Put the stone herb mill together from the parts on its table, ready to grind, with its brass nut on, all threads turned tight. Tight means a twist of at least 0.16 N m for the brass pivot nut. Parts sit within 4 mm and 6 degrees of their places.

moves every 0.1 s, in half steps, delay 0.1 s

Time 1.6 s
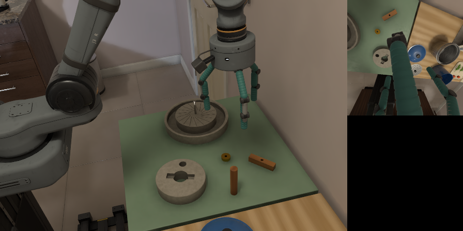C536 R527622417503600494593495464128e469528416

hold
R500504500
R500516500e500516500
R500532500e500534500
R500544500e500544500
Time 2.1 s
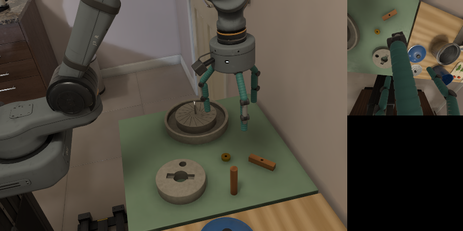C536 R527624417503600494593495464128e470529416

R502552501e503544500
R500552500e503544500
R498546499e500542500
R500540500e499540502
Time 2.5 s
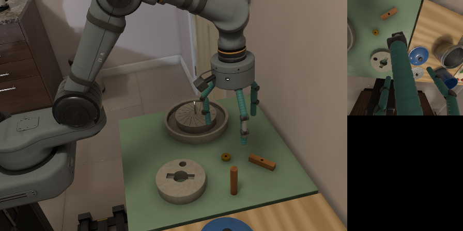C536 R527635417503600494593495464128e470538416

R500536500e499540502
R500538500e500540500
R500540500e500540500
R500540500e500540500
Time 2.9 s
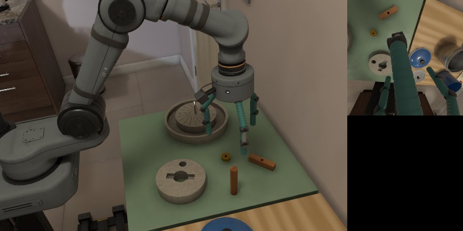C536 R527644417503600494593495464128e470547416

R500530500e496538499
R500516500e496526499
hold
hold
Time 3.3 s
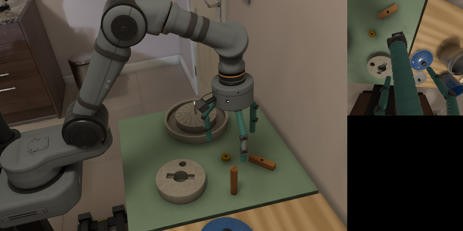C536 R527649417503600494593495464128e469555416

R500500500
hold
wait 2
Re504500485
Re505500474
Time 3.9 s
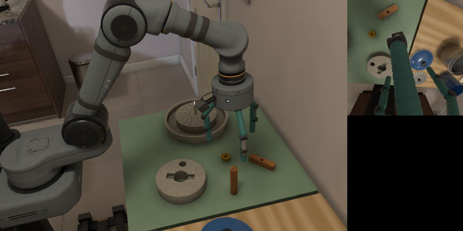C536 R527649417503600494593495464128e470555415

Re505500474
Re505500476
Re504502478
Re504504478
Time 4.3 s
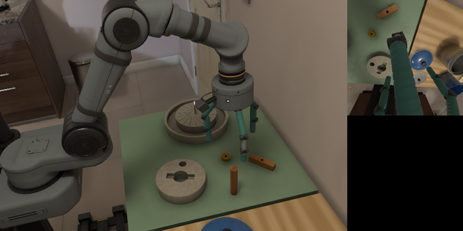C536 R527649417503600494593495464128e470555411

Re504506478
Re504508478
Re504508478
Re503510480
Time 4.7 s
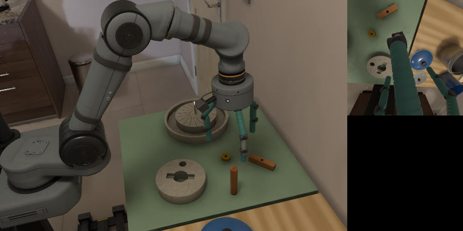C536 R527649417503600494593495464128e471556406

R500502500501500498460e500510480
R489506504503494492460e477494478
R473512510506486482460
R461514516506480475460
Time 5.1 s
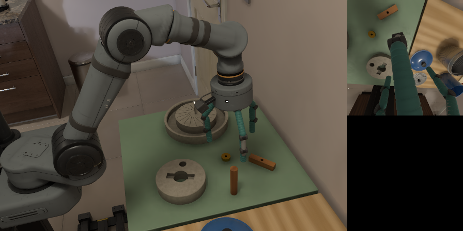C536 R526650418505600494594493465124e470557402

R455514516506478472460
R455516516506478472460
R457518518506478475460
R453520520505476476468
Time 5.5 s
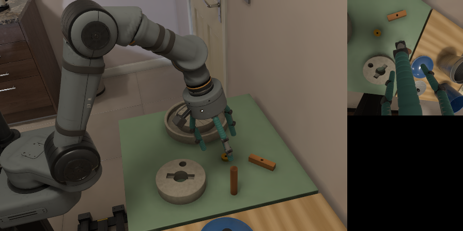C536 R517653421526596501594474479090e454550397

R450522520502476477500e457492480
R439528524500472487500e470500487
R429532524495470504500
R436534522491474516500
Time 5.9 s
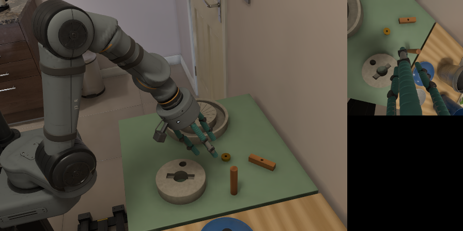C536 R506658426540591508591460497058e445548393

R446534519489478524500
R451532516487480530500
R452530517487478530500
R452532517488478529500
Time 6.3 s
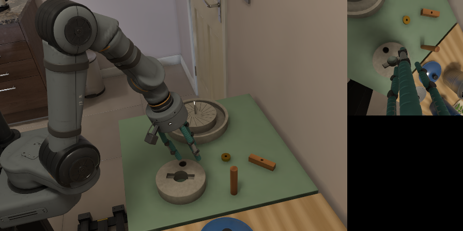C536 R494664430525597507595474516058e447548398

R455536514488478529500
R467538510492482524500
R481540506494488518500
R492528501497492510500
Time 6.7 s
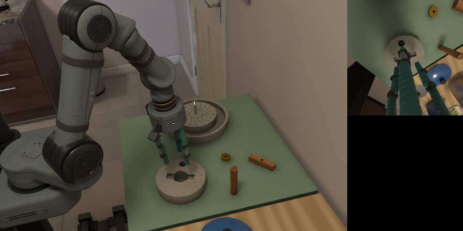C536 R484672433505600501594495533058e454552407

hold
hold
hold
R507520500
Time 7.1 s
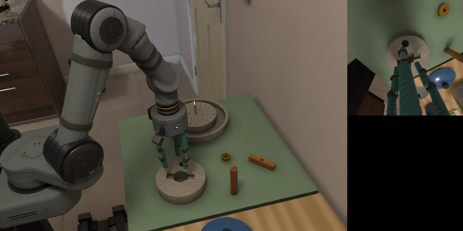C536 R483676433500600500593500536058e457554409

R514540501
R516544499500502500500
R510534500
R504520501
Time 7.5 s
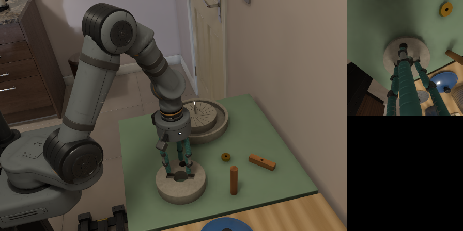C536 R486682433500600500594500535058e462558413

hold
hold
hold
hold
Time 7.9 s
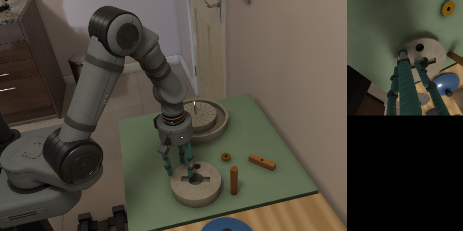C536 R486685433500600500594500535058e464559414

hold
R516492495
R534484488500498500500
R552480481500496500500
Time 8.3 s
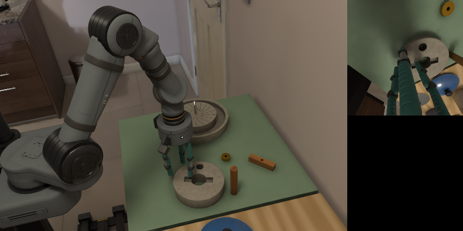C536 R487684433500600500594500535058e464559413

R557482480500496500500
R544498485
R523514492
R510512497
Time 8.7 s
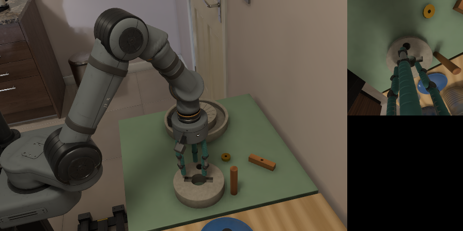C536 R498681429500600500593500537058e468560409

hold
hold
hold
R500502500500498500500
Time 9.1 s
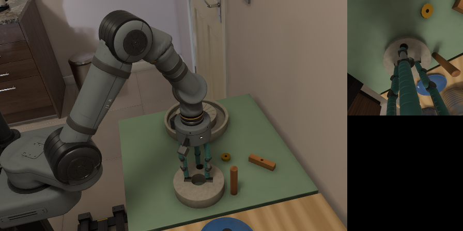C536 R499683428500600500593500537058e469561410

R503506500
R503508500
R503508500
R503508500
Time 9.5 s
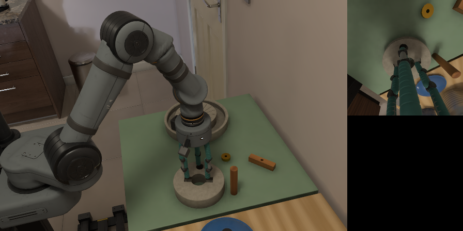C536 R499684428500600500592500538058e470562410

R504510498
R504510498
R503510500
R500510500
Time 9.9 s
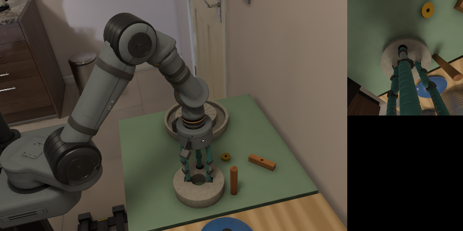C536 R500686428500600500592500538058e472564410

R500510500
R500508500
R500508500
R499510502
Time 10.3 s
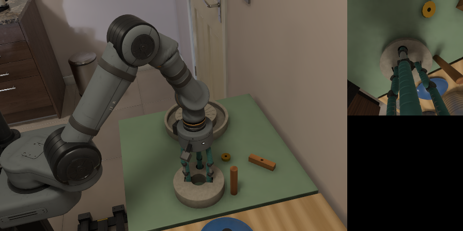C536 R500688428500600500592500538058e473564411

hold
R500502500
hold
R500500500500500500460
R500500500500500500460
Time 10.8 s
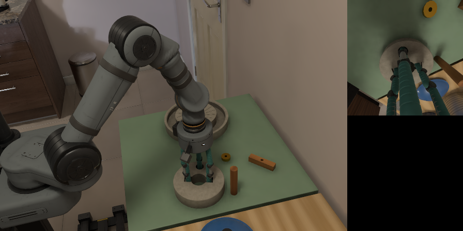C536 R500689428500600500592500538058e473565411

R500500500500500500460
hold
hold
hold
R500500500500500500460
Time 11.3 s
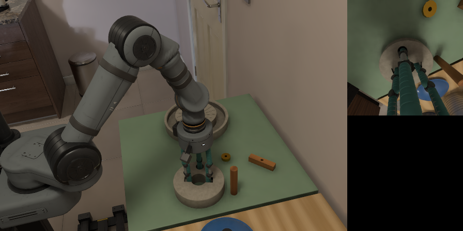C536 R500689428500600500592500538049e473565411

R498500499500500500460
R498500499500500500460
R498500499499500502490
R498500499499498502490
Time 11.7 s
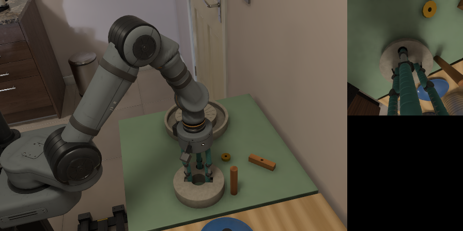C536 R500689428500600500593500538048e473565411

R498500499500500500490
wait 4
R498494499
R498484499
R499468502
R501452508500502500500
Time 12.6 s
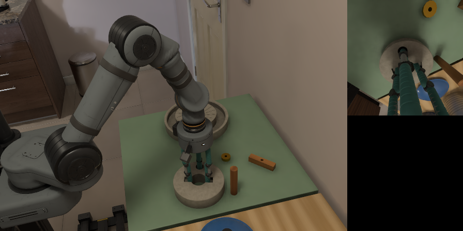C536 R500689428500600500593500538048e473565411

R502446524498504499500
R502436544498506499500
R503436562498508499500
R503440572498510499500
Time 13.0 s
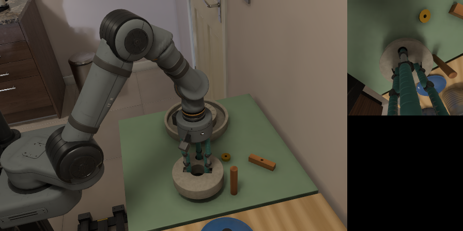C536 R500679433500600501594500535048e469560411

R503448580498512499500
R504448585498512499500
R502450584498510499500
R501452586501510498500
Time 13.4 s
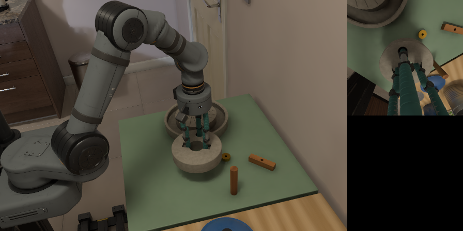C536 R502669449499600500596501526048e466559420

R502456584501512498500
R502456587500512497500
R504458588498510499500
R501460588500510500500
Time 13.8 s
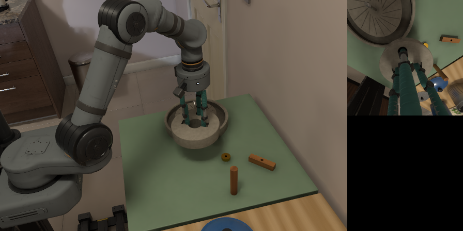C536 R503661468500600500598500518048e465560431

R501462588501510498500
R503464590501512496500
R502470591500512497500
R502474591501510498500
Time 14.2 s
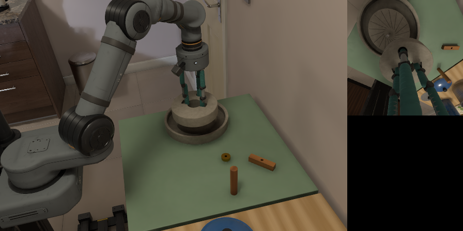C536 R503656487500600500600501509048e466565445

R504484585501508498500
R503494572501508498500
R501506548501508498500
R501512526
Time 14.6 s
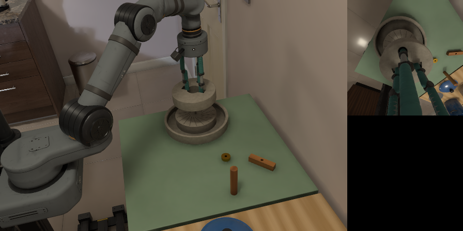C536 R504655508499600500600501501048e467575462

R499504504
R498492499500500500500
hold
R495486496497500500500
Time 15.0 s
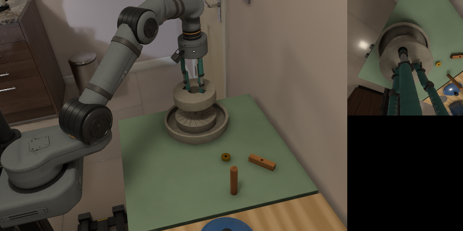C536 R505658510500600501600500499048e468576463

hold
R498488496
hold
R496488495496500502500
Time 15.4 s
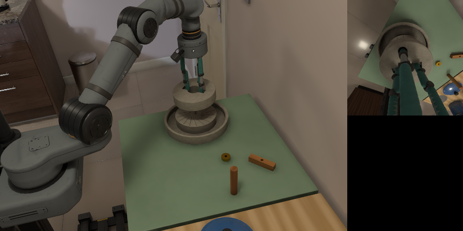C536 R505658510500600500600500499048e468577463

R495494494494500505500
R494500495494500505500
R495508496495500504500
R496512495
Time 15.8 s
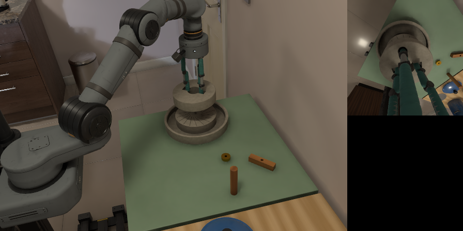C536 R504659509498600498600502499048e469579465

R496518495
R494522495
R494528495
R496530495
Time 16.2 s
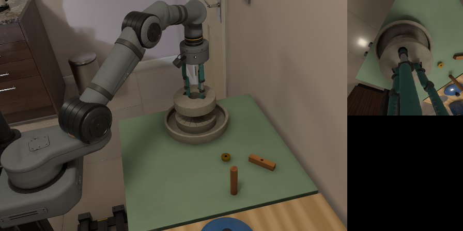C536 R504667509498600497600502499048e470582466

R496526495
R496518495
R495504496
hold
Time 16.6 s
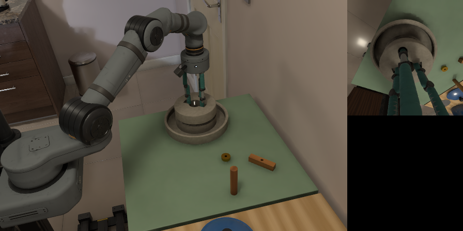C536 R504674509498600497600502499048e471584466

hold
hold
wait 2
R496486495
R495486494
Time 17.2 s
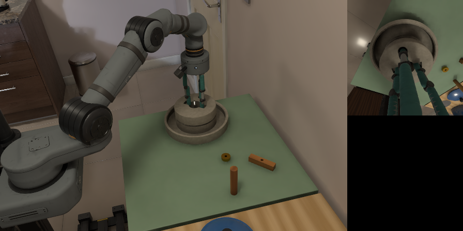C536 R504675509497600497600503499048e471585467

R495486494
hold
hold
R497490500
R498496503
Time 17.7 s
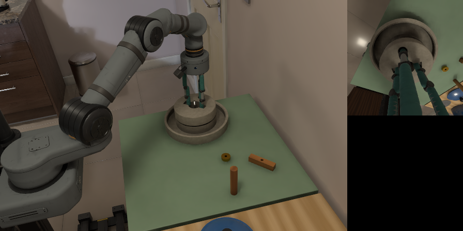C536 R504675509497600497600503499048e471584466

R497498500
R497496498
R498494496
R498496496
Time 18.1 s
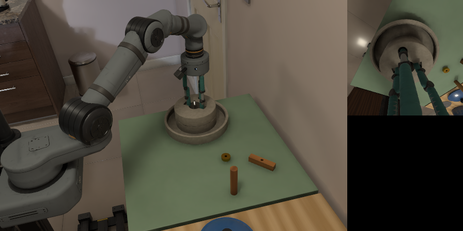C536 R504676510497600497600503499048e471585467

hold
hold
R498504496500500500514
R497502498500500500509
